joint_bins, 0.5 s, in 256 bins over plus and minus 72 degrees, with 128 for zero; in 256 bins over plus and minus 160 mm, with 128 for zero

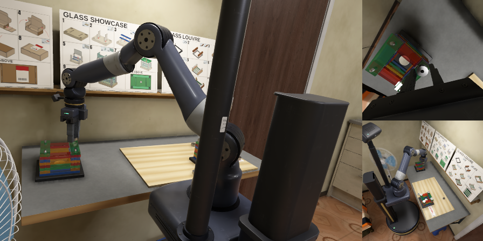R joints -36 49 63 0 67 160, 510 330 110, 1 0 -100, 83 -56 1, 36. Torso joints 527. Base. Camera -428 488 463, 80 -54 -26, -52 -84 14

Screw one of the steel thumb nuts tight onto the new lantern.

128 128 129 128 127 34 83 128 128 128 128
